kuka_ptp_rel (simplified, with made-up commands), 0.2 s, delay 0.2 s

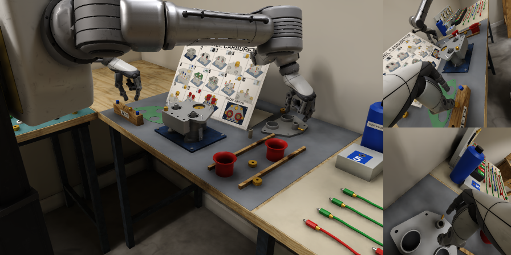R joints 73 49 -89 74 73 -86 144, 741 -379 69, 8 18 -98, -15 -97 -19, 35, tips 13 16 134, 16 86 136, 6 47 80, -11 43 71. L joints 92 68 -136 132 -20 -21 102, 443 147 99, 3 -5 -100, -52 85 -6, 11, tips 15 -31 134, 16 -70 135, 7 -47 80, -11 -43 71. Torso joints 760. Base. Camera -285 -764 537, 68 58 -45, 64 -77 -2

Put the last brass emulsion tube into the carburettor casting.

R: PTP_REL {A1 0.04, A2 0.05, A3 0.00, A4 0.17, A5 -0.01, A6 -0.07, A7 0.11}
R: GRIP(35.0)
L: PTP_REL {A1 -0.13, A2 0.01, A3 -0.08, A4 0.04, A5 0.03, A6 -0.32, A7 -0.05}
L: GRIP(10.6)
